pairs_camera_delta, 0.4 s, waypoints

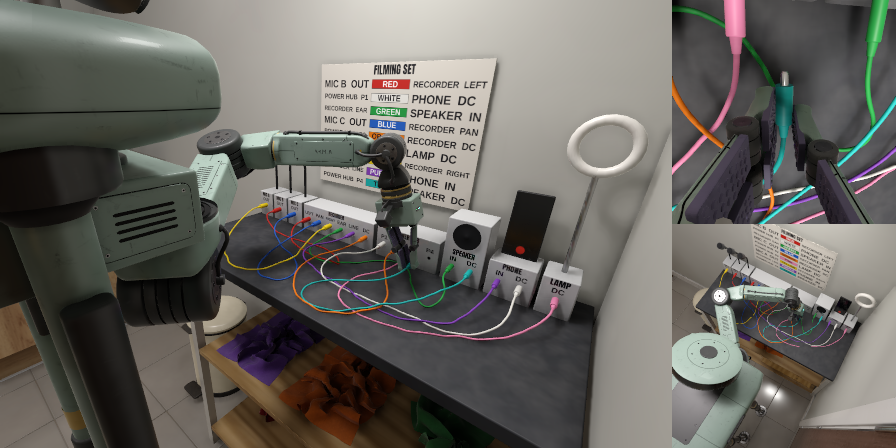R 163 81 729, 23 93 28, 78 0 -62, 11. Base. Camera 1252, 3 -93 -37

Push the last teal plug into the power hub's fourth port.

position x=+14 y=+9 z=+1 rotation rx=+0.2 ry=+1.2 rz=-0.1 grip=-11
